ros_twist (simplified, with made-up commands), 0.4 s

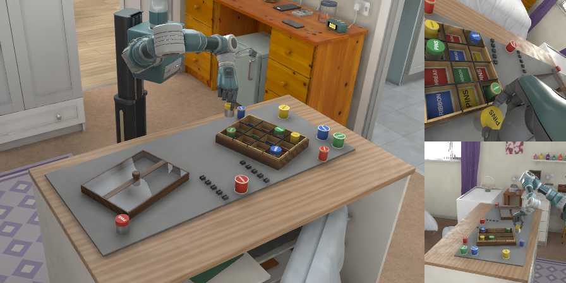R 439 -101 1062, 0 0 -100, 54 -84 0, 19, tips 15 23 124, 16 69 125, 7 45 63, -10 41 57, -22 42 51. Base. Camera 1087 -1645 1913, -36 78 -52, 90 44 4

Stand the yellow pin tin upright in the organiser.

twist: {linear: {x: 0.128, y: -0.046, z: -0.004}, angular: {x: -0.01, y: 0.00, z: -0.01}}
gripper: {position: 0.005}
thumb: {thumb_x: 0.000, thumb_y: 0.000, thumb_z: 0.000}
index: {index_x: 0.000, index_y: 0.000, index_z: 0.000}
middle: {middle_x: 0.000, middle_y: 0.000, middle_z: 0.000}
ring: {ring_x: 0.000, ring_y: 0.000, ring_z: 0.000}
little: {little_x: 0.000, little_y: 0.000, little_z: 0.000}
cmd_vel: {linear: {x: 0.000, y: 0.000}, angular: {z: 0.000}}
